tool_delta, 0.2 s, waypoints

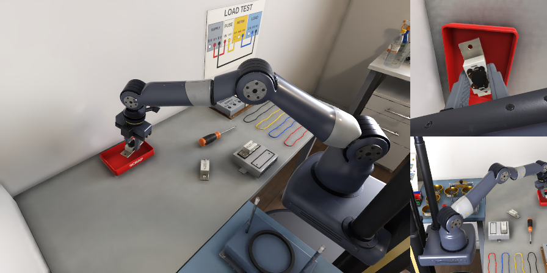R -232 577 611, -21 97 9, 88 23 -41, 28. Base. Camera 637, 3 65 76, 100 -5 0

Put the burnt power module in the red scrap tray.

R500504520500500500472 B500500500
